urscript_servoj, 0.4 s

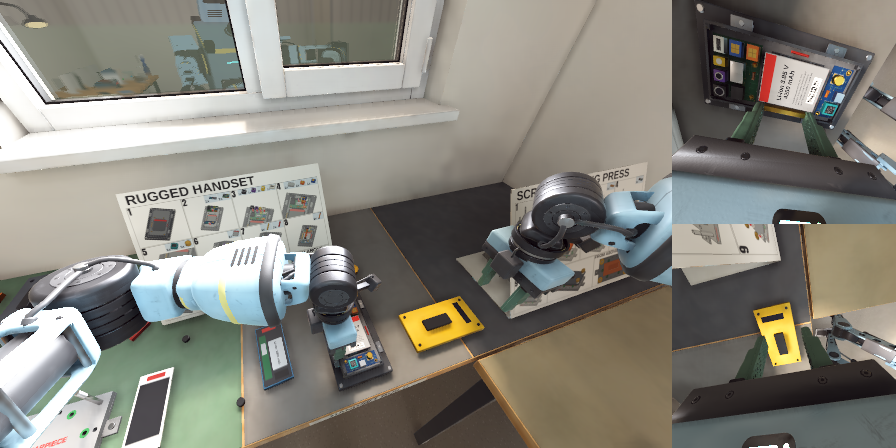R joints 122 67 -100 118 -89 85 -53, 434 -324 136, 0 0 -100, -97 -25 0, 48. L joints 98 13 -90 102 72 -89 14, 407 -11 34, 0 -1 -100, -97 -26 0, 55. Torso joints 421. Base. Head -3 41. Camera 191 -4 536, 75 -4 -66, -5 -100 0
servoj([2.1326, 1.1625, -1.7456, 2.0637, -1.5579, 1.4883, -0.9292]) # right
rq_move(144) # right
servoj([1.7021, 0.2249, -1.5738, 1.7853, 1.2608, -1.5594, 0.2524]) # left
rq_move(128) # left
set_torso([0.421])
set_base([0.000, 0.000, 0.0000])
set_head([-0.0500, 0.7197])

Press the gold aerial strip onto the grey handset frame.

servoj([2.1306, 1.1621, -1.7468, 2.0630, -1.5590, 1.4869, -0.9294]) # right
servoj([1.7014, 0.2247, -1.5722, 1.7846, 1.2619, -1.5608, 0.2536]) # left
rq_move(93) # left
set_base([0.000, 0.000, 0.0001])
